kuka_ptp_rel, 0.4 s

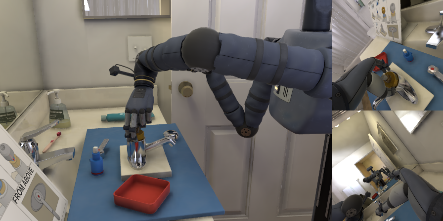R joints 7 14 19 141 43 -53 64, 495 -227 289, 62 78 -5, 75 -58 30, 96, tips 15 -12 123, 21 106 124, 4 106 125, -13 107 122, -28 104 102. L joints 103 0 -109 72 87 -107 145, 562 30 113, 0 0 -100, -21 -98 0, 53, tips 15 -13 125, 24 -80 125, 6 -81 125, -10 -43 56, -22 -42 51. Torso joints 621. Base. Camera 493 870 453, -2 -95 -31, -100 3 -1

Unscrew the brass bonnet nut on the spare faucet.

R: PTP_REL {A1 0.04, A2 0.02, A3 -0.01, A4 -0.09, A5 0.02, A6 0.02, A7 -0.02}
L: PTP_REL {A1 3.88, A2 11.58, A3 -1.33, A4 21.33, A5 -15.33, A6 19.38, A7 -27.52}
L: GRIP(57.8)
L: SET_thumb({thumb_x 0.0, thumb_y 1.4, thumb_z -0.5})
L: SET_ring({ring_x 0.8, ring_y 3.8, ring_z 7.0})
L: SET_little({little_x 0.3, little_y 2.0, little_z 3.8})
